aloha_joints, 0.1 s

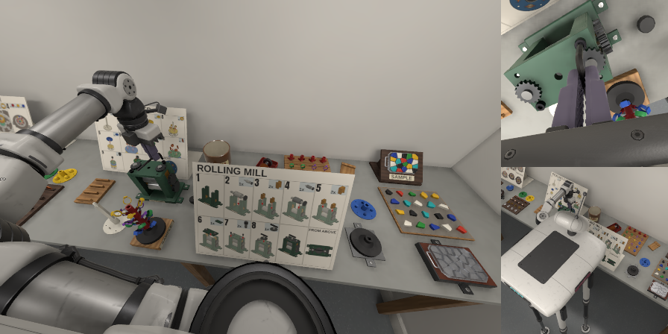R joints -93 109 85 89 72 94 16, 614 393 1083, 1 1 -100, -23 -97 -1, 5. Torso joints 664. Base. Head 9 46. Camera 250 12 1457, 69 10 -72, 15 -99 0
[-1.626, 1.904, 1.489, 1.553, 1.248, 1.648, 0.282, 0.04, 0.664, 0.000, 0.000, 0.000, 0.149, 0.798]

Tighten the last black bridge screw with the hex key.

[-1.634, 1.894, 1.499, 1.566, 1.260, 1.635, 0.281, 0.00, 0.664, 0.000, 0.000, 0.000, 0.147, 0.798]
